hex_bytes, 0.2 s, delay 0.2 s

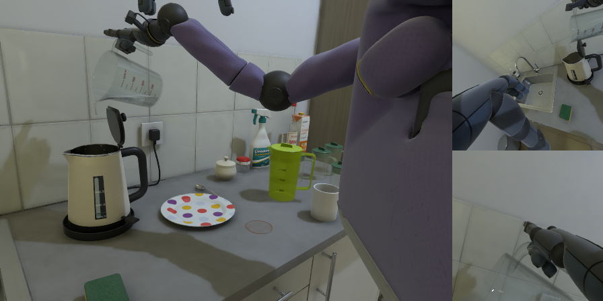R -286 -15 835, -60 79 12, -42 -45 79, 0, tips 58 82 67, 26 20 53, 7 20 53. L -54 -78 421, 0 100 0, 100 0 -8, 83, tips 17 11 104, 26 -92 107, 7 -92 107. Camera 429, 1 26 97, 100 -5 0

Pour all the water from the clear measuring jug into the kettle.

7CF8087FA7F67B87EEFFF800800800800800800800800800800800800800800800000800800800800800800800800800
